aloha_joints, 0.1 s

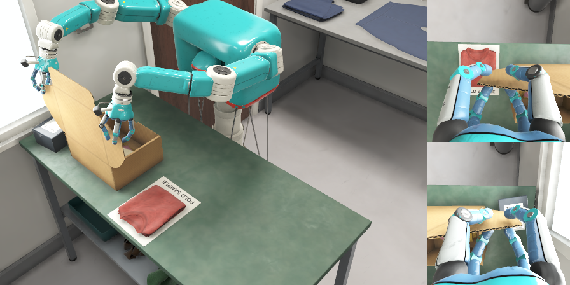R joints 107 38 -94 42 -73 75 -25, 691 -233 289, 36 2 -93, -60 -76 -25, 29, tips 0 -21 122, 21 0 122, 0 21 122, -21 0 122. L joints 99 38 -70 56 -98 87 -1, 657 186 289, 36 3 -93, 72 -65 25, 33, tips 0 23 123, 22 0 123, 0 -23 123, -22 0 123. Torso joints 416. Base. Camera 1192 1290 1257, -50 -58 -64, -74 67 -3
[1.733, 0.660, -1.218, 0.986, -1.710, 1.520, -0.012, 0.26, 0.000, 0.023, 0.123, 0.022, 0.000, 0.123, 0.000, -0.023, 0.123, -0.022, 0.000, 0.123, 1.863, 0.662, -1.636, 0.725, -1.280, 1.309, -0.439, 0.23, 0.000, -0.021, 0.122, 0.021, 0.000, 0.122, 0.000, 0.021, 0.122, -0.021, 0.000, 0.122, 0.416, 0.000, 0.000, 0.000]

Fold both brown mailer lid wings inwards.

[1.732, 0.662, -1.218, 0.992, -1.710, 1.520, -0.008, 0.27, 0.000, 0.024, 0.123, 0.023, 0.000, 0.123, 0.000, -0.024, 0.123, -0.024, 0.000, 0.123, 1.862, 0.659, -1.635, 0.720, -1.279, 1.310, -0.443, 0.27, 0.000, -0.023, 0.123, 0.023, 0.000, 0.123, 0.000, 0.023, 0.123, -0.024, 0.000, 0.123, 0.416, 0.000, 0.000, 0.000]
